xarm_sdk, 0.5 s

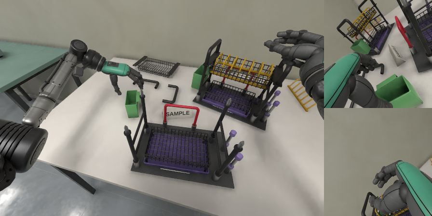R 536 -293 362, 88 48 -6, 48 -86 17, 25, tips 15 27 124, 23 67 125, 6 67 125, -10 40 66, -22 39 59. L 635 137 133, 3 -26 -96, -9 96 -26, 85, tips 15 3 124, 21 -97 125, 4 -96 125, -12 -98 122, -28 -98 106. Base. Head 0 34. Camera 167 0 487, 71 0 -71, 0 -100 0
right.set_servo_cartesian([536.4, -293.2, 362.0, 108.2, -79.8, 100.5])
right.set_gripper_position(225)
right.move_thumb(14.9, 26.7, 124.0)
right.move_index(23.4, 67.0, 125.0)
right.move_middle(6.5, 67.1, 125.2)
right.move_ring(-9.7, 39.9, 65.8)
right.move_little(-21.6, 38.9, 59.4)
left.set_servo_cartesian([635.4, 137.0, 132.8, -164.7, 0.1, -174.4])
left.set_gripper_position(751)
left.move_thumb(15.0, 3.2, 124.4)
left.move_index(20.9, -96.8, 125.3)
left.move_middle(4.1, -96.4, 125.1)
left.move_ring(-12.4, -97.5, 121.6)
left.move_little(-28.0, -97.7, 105.8)
base.move(0.0, 0.0, 0.0)
head.move(0.0, 34.4)

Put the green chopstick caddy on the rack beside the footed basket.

right.set_servo_cartesian([536.3, -293.1, 362.1, 108.2, -79.8, 100.6])
right.move_thumb(15.0, 26.9, 124.0)
right.move_index(23.3, 66.3, 125.0)
right.move_middle(6.5, 66.9, 125.2)
right.move_ring(-9.7, 40.0, 65.7)
right.move_little(-21.3, 38.7, 59.1)
left.set_servo_cartesian([635.0, 135.0, 107.0, -164.7, 0.1, -174.3])
left.set_gripper_position(754)
left.move_thumb(15.0, 3.3, 124.1)
left.move_index(20.7, -97.0, 125.2)
left.move_middle(4.1, -96.6, 125.1)
left.move_ring(-12.4, -98.0, 121.7)
left.move_little(-27.9, -97.6, 105.9)
base.move(-0.1, -0.2, 0.0)
head.move(-0.1, 34.4)
